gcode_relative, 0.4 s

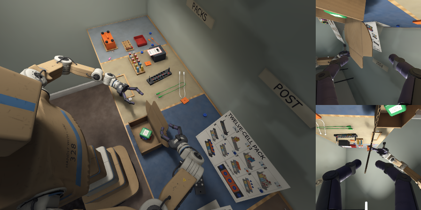R 521 -85 1094, -1 91 -42, -100 0 3, 28, tips 0 -23 146, 0 22 147. L 463 206 1008, 52 -85 -13, 82 53 -20, 83, tips 0 50 146, 0 -50 147. Base. Camera 319 -335 1869, 24 44 -86, 90 -44 3

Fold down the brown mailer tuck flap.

T1 G91 G1 X0.0 Y0.0 Z0.0 A0.0 B0.0 C0.0 S11.2
T1 M100 (thumb) 0.0 10.7 0.0
T1 M100 (index) 0.0 -8.0 -0.4
